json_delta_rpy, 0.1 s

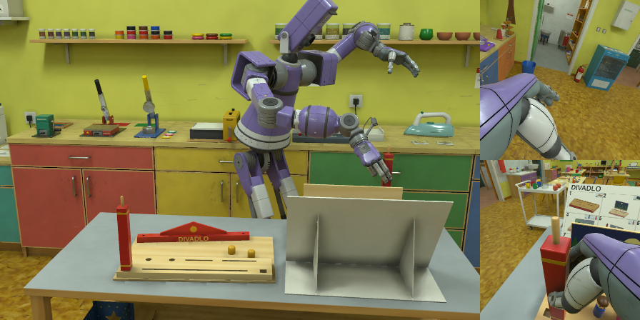R 711 -172 200, 37 40 -84, 72 -69 0, 22, tips 15 29 124, 23 66 125, 7 66 125, -10 42 56. L 477 245 513, 64 -40 -66, -53 -85 0, 96, tips 15 12 123, 21 -106 124, 4 -106 125, -13 -107 122. Base. Camera 1641 -1573 704, -75 61 -27, 63 77 0

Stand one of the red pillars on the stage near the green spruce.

{"right": {"position": {"x": 8.8, "y": 4.7, "z": -8.4}, "rotation": {"roll": 0.0, "pitch": 0.0, "yaw": -0.5}, "grip": 0.08}}
